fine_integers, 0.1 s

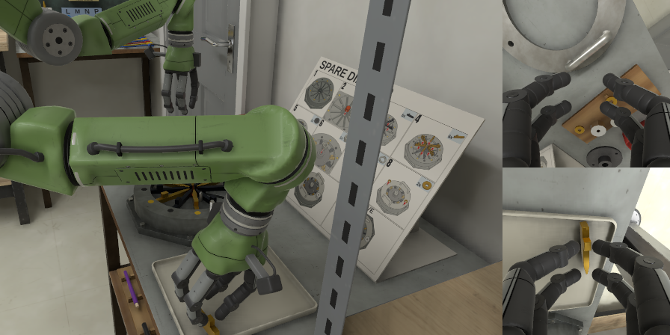R 363 -246 39, -25 15 -96, -93 -30 20, 13, tips 18 -14 146, 18 15 146, -18 14 146, -18 -14 146. L 437 371 110, 0 0 -100, 52 85 0, 34, tips 18 25 147, 18 -25 147, -18 -25 147, -18 25 147. Base. Camera 257 -685 472, 30 84 -44, 95 -31 6
36275,-24580,3933,24713,-18353,-4517,1254,1847,-1401,14632,1842,1454,14646,-1842,1413,14649,-1842,-1423,14637,43741,37050,10960,-8463,-30230,10,3393,1813,2512,14678,1842,-2481,14675,-1842,-2499,14668,-1842,2471,14665,0,0,0

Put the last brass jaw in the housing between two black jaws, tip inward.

36564,-24536,3787,24719,-18355,-4508,1255,1847,-1379,14684,1842,1496,14717,-1842,1335,14634,-1842,-1434,14633,43733,37043,10964,-8463,-30231,16,3370,1813,2523,14683,1842,-2493,14705,-1842,-2573,14642,-1842,2462,14642,18,10,1
